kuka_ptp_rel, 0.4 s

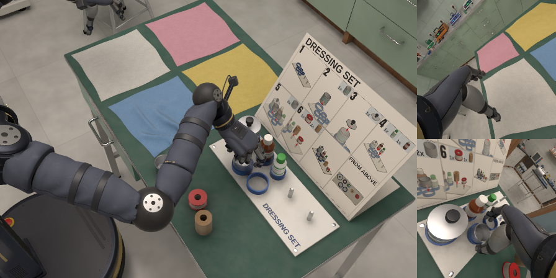R joints 66 55 -64 93 -141 101 -84, 580 -424 884, 0 0 -100, 37 -93 0, 69, tips 15 5 124, 24 88 126, 6 89 125, -10 40 66, -21 39 60. L joints 66 45 -53 123 51 -100 60, 512 173 977, 0 0 -100, -100 0 0, 96, tips 15 12 123, 21 -106 124, 4 -106 125, -13 -107 122, -28 -104 102. Torso joints 628. Base. Camera 99 -890 1895, 35 46 -82, 79 -61 0

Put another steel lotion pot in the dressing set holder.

R: PTP_REL {A1 0.52, A2 4.51, A3 1.33, A4 11.32, A5 3.32, A6 2.96, A7 -0.86}
R: GRIP(69.0)
L: PTP_REL {A1 0.03, A2 -0.02, A3 0.00, A4 0.04, A5 0.00, A6 -0.06, A7 0.04}
